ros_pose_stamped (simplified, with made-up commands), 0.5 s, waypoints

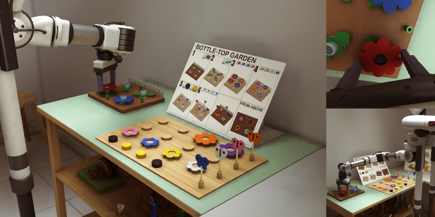R 790 211 59, 2 -1 -100, -98 -18 -1, 78. Base. Camera -360 -993 601, 73 57 -37, 61 -79 0
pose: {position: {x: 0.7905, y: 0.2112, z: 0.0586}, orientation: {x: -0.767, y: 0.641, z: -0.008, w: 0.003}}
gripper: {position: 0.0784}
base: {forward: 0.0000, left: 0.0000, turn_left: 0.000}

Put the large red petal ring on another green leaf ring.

pose: {position: {x: 0.7904, y: 0.2109, z: 0.0496}, orientation: {x: -0.765, y: 0.644, z: -0.008, w: 0.003}}
gripper: {position: 0.0703}
base: {forward: -0.0001, left: -0.0001, turn_left: 0.000}
